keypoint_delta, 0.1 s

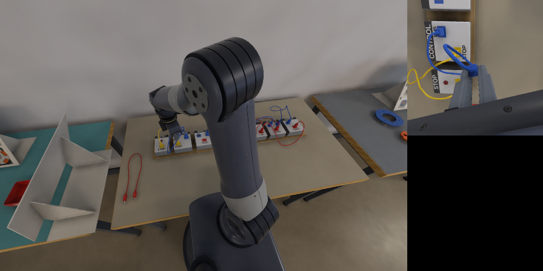R -129 566 411, 5 100 3, 47 0 -88, 12. Base. Head -10 54. Camera 770, 0 81 59, 100 0 0

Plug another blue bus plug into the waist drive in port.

R512504527542496502527496521 E501500
